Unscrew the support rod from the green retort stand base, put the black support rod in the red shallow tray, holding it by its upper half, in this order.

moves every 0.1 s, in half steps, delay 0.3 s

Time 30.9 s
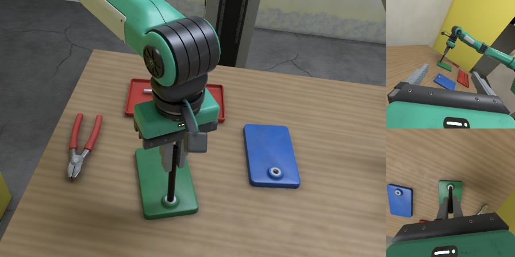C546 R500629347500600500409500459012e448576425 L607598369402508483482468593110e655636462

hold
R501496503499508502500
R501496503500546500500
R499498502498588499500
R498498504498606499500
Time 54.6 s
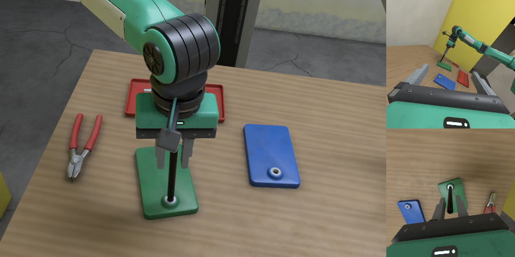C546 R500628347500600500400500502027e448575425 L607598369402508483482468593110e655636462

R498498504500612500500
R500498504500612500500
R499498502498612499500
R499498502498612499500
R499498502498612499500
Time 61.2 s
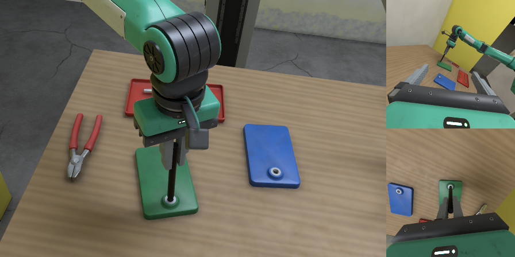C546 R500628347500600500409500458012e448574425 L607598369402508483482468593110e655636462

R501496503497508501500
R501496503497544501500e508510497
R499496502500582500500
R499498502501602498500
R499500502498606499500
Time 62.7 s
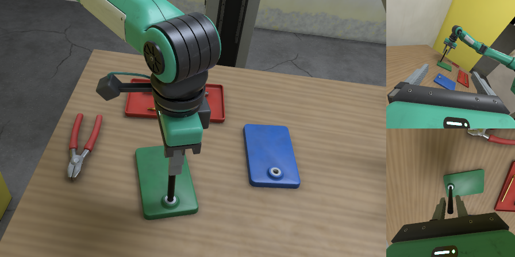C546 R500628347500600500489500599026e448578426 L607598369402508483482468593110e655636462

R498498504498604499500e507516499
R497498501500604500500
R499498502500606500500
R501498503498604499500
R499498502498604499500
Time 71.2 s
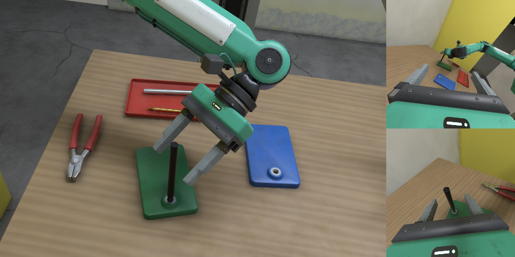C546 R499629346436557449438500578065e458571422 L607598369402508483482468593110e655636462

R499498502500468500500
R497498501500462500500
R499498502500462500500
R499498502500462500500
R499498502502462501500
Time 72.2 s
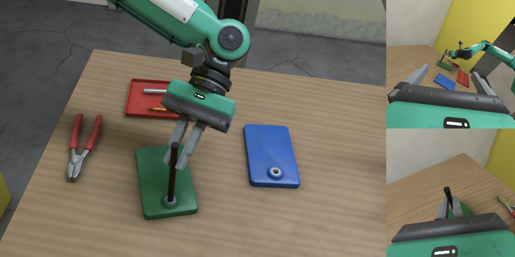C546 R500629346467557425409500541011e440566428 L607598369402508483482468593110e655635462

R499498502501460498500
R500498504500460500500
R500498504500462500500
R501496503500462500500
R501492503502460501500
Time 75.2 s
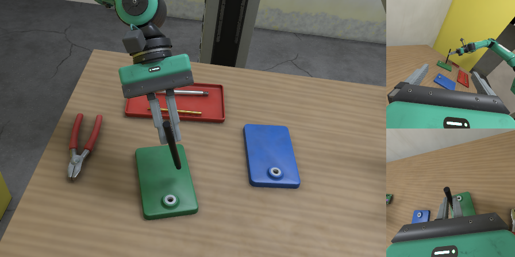C546 R499625357525571435404525490011e415551446 L607598369402508483482468593110e655636462

R496512545523526485500
R497512543523524485500
R497512543523524485500
R497512543523524485500e496502505
R496512545523524485500e495500506
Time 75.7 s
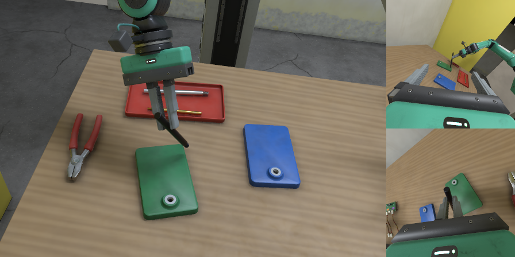C546 R497628368522581446409538519011e413552449 L607598369402508483482468593110e655636462

R497512543523524485500
R497512543523524485500
R498512541523524485500
R499512542523524485500
R497512543523524485500
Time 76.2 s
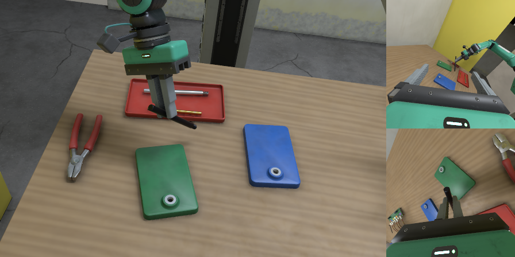C546 R497632378524588458421543545011e410553451 L607598369402508483482468593110e655636462

R497512543523524485500
R499514542523524485500
R500514540523524485500
R500512540523524485500
R498512541523524485500e488512514
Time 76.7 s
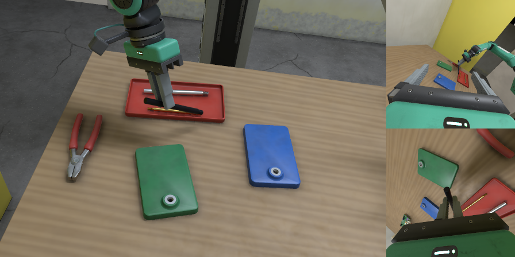C546 R496636389529592472441540570011e407556455 L607598369402508483482468593110e655636462

R498512541523524485500e488510514
R500512540523524485500e485512517
R500512540523526485500e484514519
R500514540523526485500e487516518
R498510539523524485500
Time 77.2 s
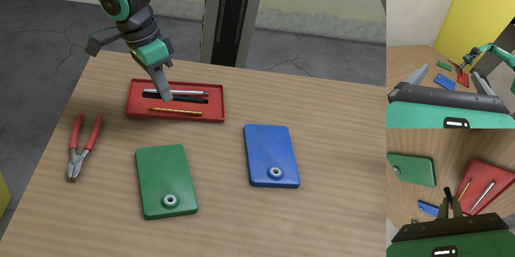C546 R496640400537592484464530588011e403559459 L607598369402508483482468593110e655636462

R498510539523522485500
R501510538521524484500
R500510536520522486500
R499508529517516488500
R500504518511510492500
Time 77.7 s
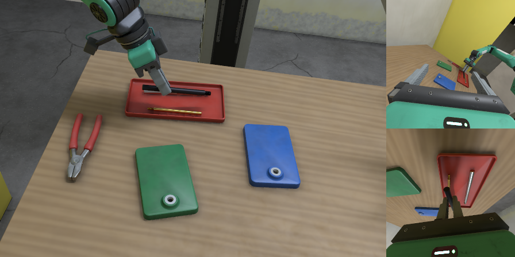C546 R495644410547588494489512599011e399563465 L607598369402508483482468593110e655636462

R500500509504506495500
hold
R501498503500500500500
hold
R502500501
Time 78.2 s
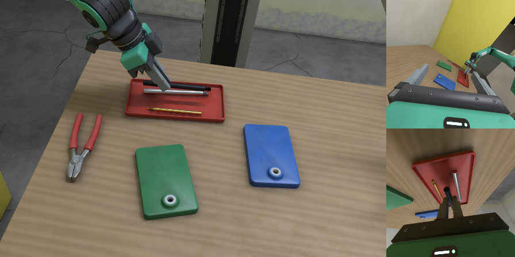C546 R495646416555584498503500600011e396566470 L607598369402508483482468593110e655636462

R507512495500498500500
R512528490
R509534491500498500500
R504532497
R499524502e508506488
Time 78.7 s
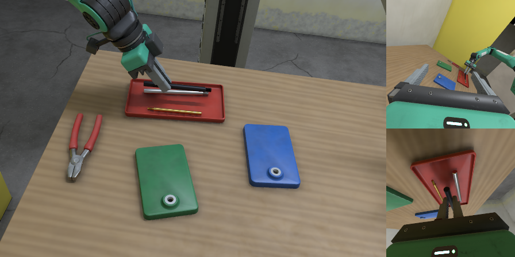C546 R496647415555584499503500600011e397567469 L607598369402508483482468593110e655636462

R500516504
R501506503
hold
hold
R499498502500500500510
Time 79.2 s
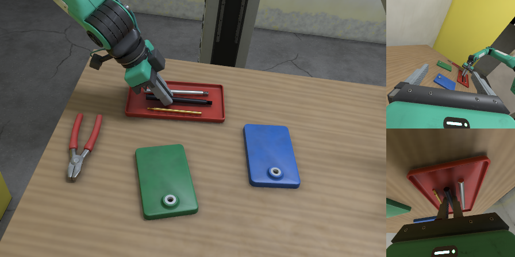C546 R497655414555584499502500600011e399569465 L607598369402508483482468593110e655636462

R499498502500500500507
R499496502
R497482501
R495462502
R487442503500500496500
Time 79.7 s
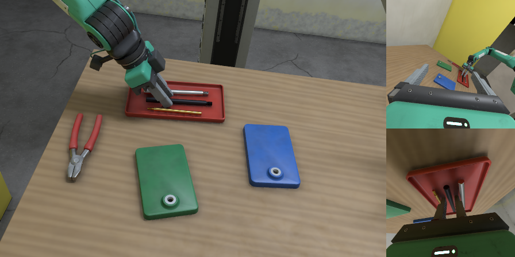C546 R497656414555584499502499600018e399569465 L607598369402508483482468593110e655636462

R480428504498500490500
R472420502498500481500
R466416501500500473500
R465420503502500470500
R468426502501500471500e479498552
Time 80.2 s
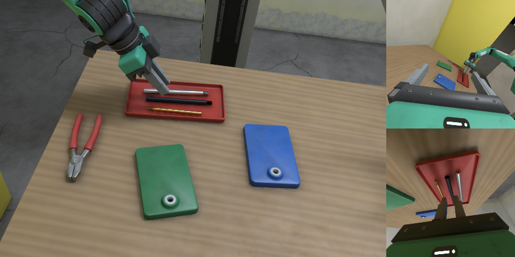C546 R494642414559581499502500600018e393566475 L607598369402508483482468593110e655636462

R478444500499500479500
R488464501500500487500
R495484502
hold
hold
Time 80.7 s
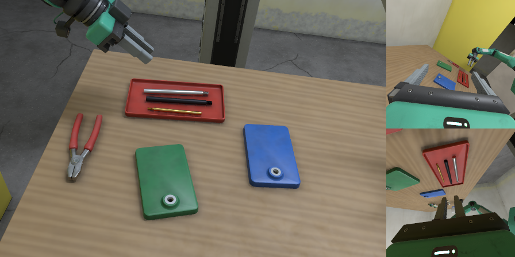C546 R486624414575566498502500600018e388566488 L607598369402508483482468593110e655635462

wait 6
R501498503498500499500
hold
hold
hold
hold
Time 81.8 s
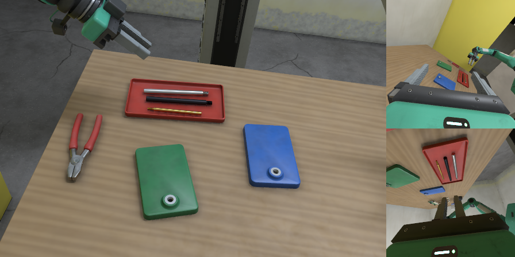C546 R485623414577564498502500600018e388566488 L607598369402508483482468593110e655635462

hold
hold
hold
hold
hold
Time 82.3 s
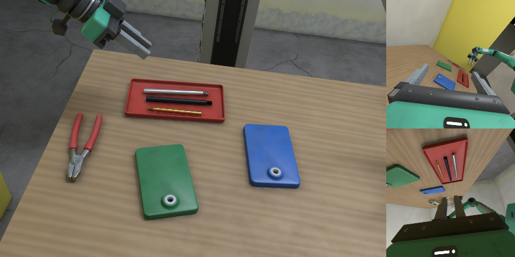C546 R485623414577564498502500600018e388566488 L607598369402508483482468593110e655635462

done
